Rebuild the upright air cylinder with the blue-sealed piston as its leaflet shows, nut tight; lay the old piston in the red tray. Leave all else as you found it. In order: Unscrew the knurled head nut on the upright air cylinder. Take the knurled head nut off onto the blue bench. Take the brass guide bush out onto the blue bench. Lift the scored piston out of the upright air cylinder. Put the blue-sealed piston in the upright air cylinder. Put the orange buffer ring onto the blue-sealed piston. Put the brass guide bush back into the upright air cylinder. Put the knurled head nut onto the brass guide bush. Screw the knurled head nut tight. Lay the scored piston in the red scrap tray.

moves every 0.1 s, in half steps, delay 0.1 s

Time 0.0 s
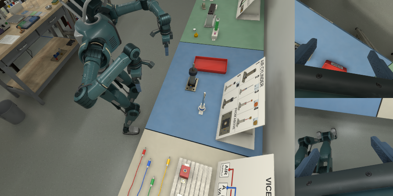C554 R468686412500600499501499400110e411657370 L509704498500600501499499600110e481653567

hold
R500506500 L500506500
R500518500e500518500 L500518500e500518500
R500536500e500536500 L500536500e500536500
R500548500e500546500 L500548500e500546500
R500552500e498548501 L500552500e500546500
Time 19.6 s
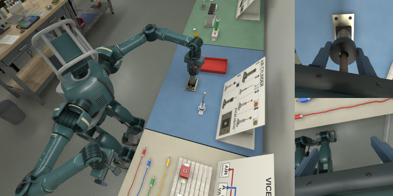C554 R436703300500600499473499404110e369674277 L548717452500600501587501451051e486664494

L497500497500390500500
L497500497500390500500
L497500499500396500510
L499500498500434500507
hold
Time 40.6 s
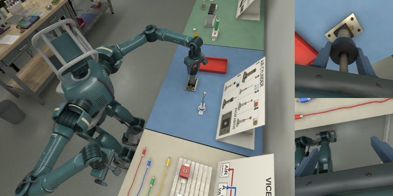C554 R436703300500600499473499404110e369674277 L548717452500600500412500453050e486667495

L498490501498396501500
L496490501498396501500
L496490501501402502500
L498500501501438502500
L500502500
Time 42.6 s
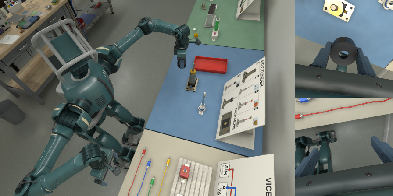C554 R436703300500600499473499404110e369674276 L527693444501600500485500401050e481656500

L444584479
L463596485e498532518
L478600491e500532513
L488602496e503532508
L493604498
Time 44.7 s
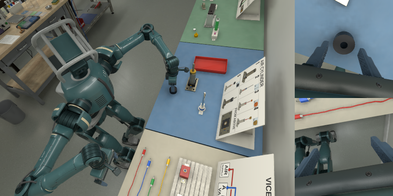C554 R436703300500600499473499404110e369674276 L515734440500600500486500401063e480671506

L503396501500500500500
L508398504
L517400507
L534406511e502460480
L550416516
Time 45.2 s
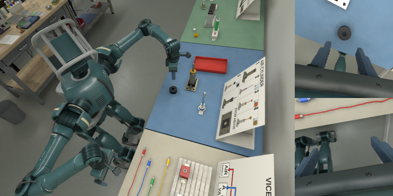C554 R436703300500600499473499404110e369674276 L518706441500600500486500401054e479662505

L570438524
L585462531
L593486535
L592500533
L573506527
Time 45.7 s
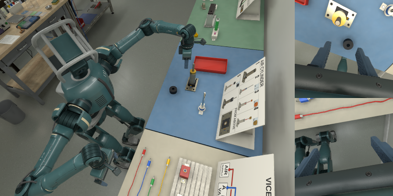C554 R436703300500600499473499404110e369674277 L539694449500600500486500401054e482657497

L549508519
L524506508
L510504503
hold
L500500500
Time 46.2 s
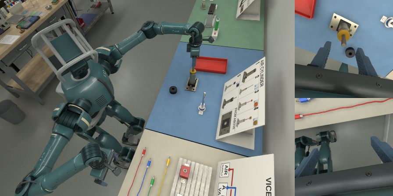C554 R436703300500600499473499404110e369674276 L548695452500600500486500401054e486657491

L500504500
L500524500
L500552500500500500495
L501572502
L500578500
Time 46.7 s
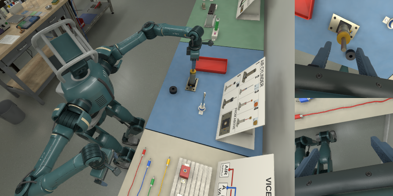C554 R436703300500600499473499404110e369674276 L548703452500600500486500401049e486660492

L500566500
L500548500
L500526500
hold
hold
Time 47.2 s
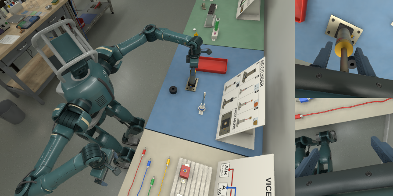C554 R436703300500600499473499404110e369674276 L548716452500600500486500401049e486666495

L500498500500500500460
L500500500500500500460
L500500500500500500460
L500500500500500500463
hold
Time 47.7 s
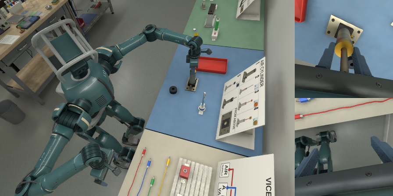C554 R436703300500600499473499404110e369674277 L548716452500600500486500401037e486666495

hold
L500480500
L500458500
L499432498
L497418499e497460484
L498414501
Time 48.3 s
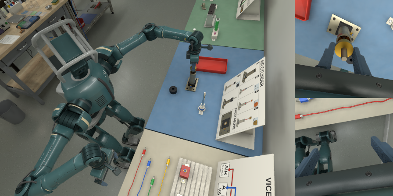C554 R436703300500600499473499404110e369674276 L548706452500600500486500401037e486663494

L496420501
L481434507
L459450515
L433472526
L414492533
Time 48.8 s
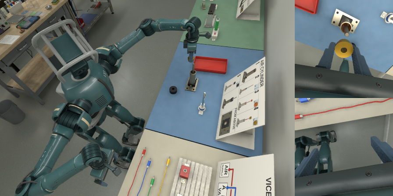C554 R436703300500600499473499404110e369675276 L541688454501600500486500401037e483655494

L408518535
L413540531
L428564525
L445582519e463534551
L462596513
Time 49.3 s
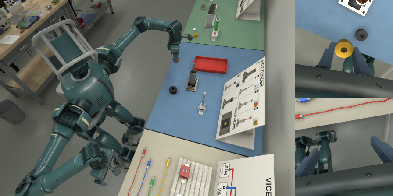C554 R436703300500600499473499404110e369675276 L520698462501600500486500401037e472661514

L477598508
L489602504
L494602502
L498602501
L500598500
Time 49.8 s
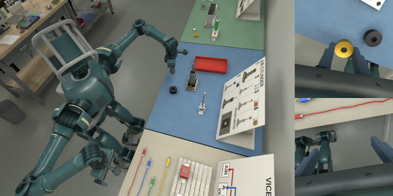C554 R436703300500600499473499404110e369675276 L516725464500600500486500401036e467670521

L500582500e504516499
L500564500
L500542500
L500528500500500500513
L500514500
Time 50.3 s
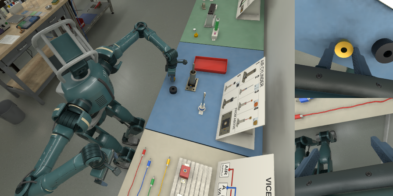C554 R436703300500600499473499404110e369675277 L516743464500600500486500401037e468675520

hold
hold
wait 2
L502472499499500496500
L504444499498500488486
L506416500496500472500
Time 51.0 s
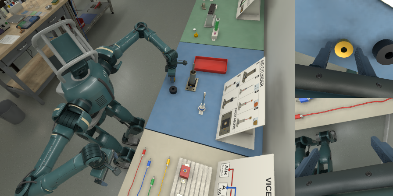C554 R436703300500600499473499404110e369675277 L516742464501600500486500401050e468675521

L511404500495500455500
L520400495493500445500
L530406489493500443500
L543416483491500444500
L555428476491500444500
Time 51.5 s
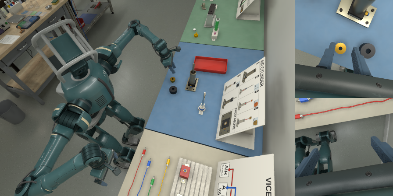C554 R436703300500600499473499404110e369675277 L520718462540592495486501401036e458674528

L569440467493500443500e507492495
L574454463492500448500e519490487
L563470467494500458500
L545484478496500472500
L525494487497500486500
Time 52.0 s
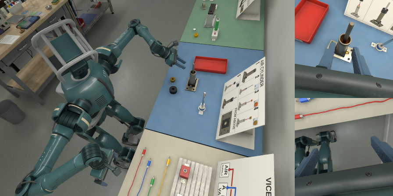C554 R436703300500600499473499404110e369674277 L537703454577563489486500401036e459672527

L509498497
hold
hold
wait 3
L501502502
hold
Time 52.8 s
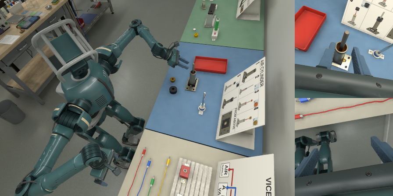C554 R436703300500600499473499404110e369674277 L540702453581558488486500401036e461673526

hold
hold
L514510497
L528520496500500500487
L538528495
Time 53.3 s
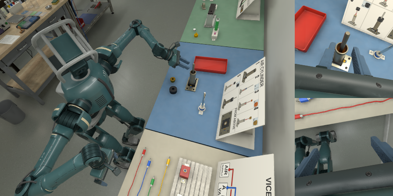C554 R435703300500600499473499404110e369674277 L542704453581558488486500401036e461673526

L540526494
L536524494
L526518495
L514508497
L504502501
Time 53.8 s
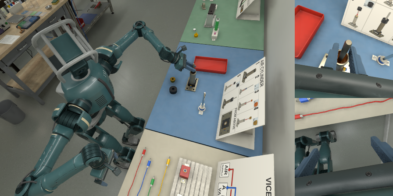C554 R436703300500600499473499404110e369674277 L551710451581558488486500401023e467674522

L500500500
L500500500500500500477
hold
hold
hold
